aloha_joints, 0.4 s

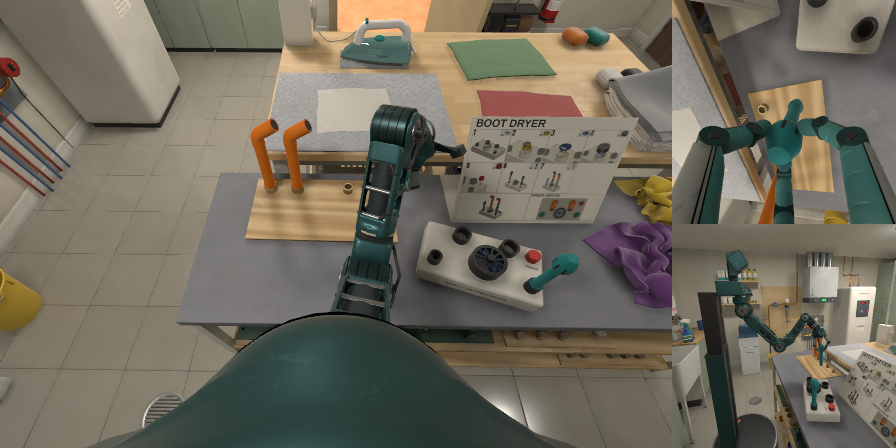R joints 12 36 108 -20 -95 -156, 583 -148 1032, 23 -5 -97, -69 69 -19, 34, tips 0 -24 151, 23 13 152, -22 13 152. Torso joints 673. Base. Camera 100 1 1554, 55 0 -84, 1 -100 0
[0.217, 0.630, 1.884, -0.346, -1.658, -2.725, 0.23, 0.000, -0.024, 0.151, 0.023, 0.013, 0.152, -0.022, 0.013, 0.152, 0.673, 0.000, 0.000, 0.000]

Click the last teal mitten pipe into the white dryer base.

[0.386, 0.570, 2.106, -0.325, -1.815, -2.798, 0.13, 0.000, -0.011, 0.146, 0.003, 0.002, 0.142, -0.002, 0.002, 0.142, 0.673, 0.000, 0.000, 0.000]
